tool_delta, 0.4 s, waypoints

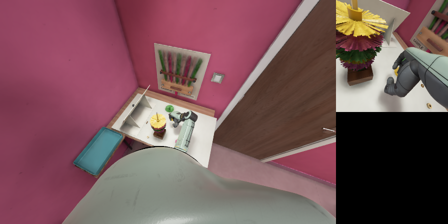R 37 862 485, -22 97 -11, -44 0 90, 18, tips 23 30 129, 23 83 130, 8 52 89, -14 49 80. Base. Head -14 55. Camera 998, 0 82 57, 100 0 0

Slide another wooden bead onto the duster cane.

R447512577506492468499t500500500i500500500m500500500r500500500 B500500500 E500500
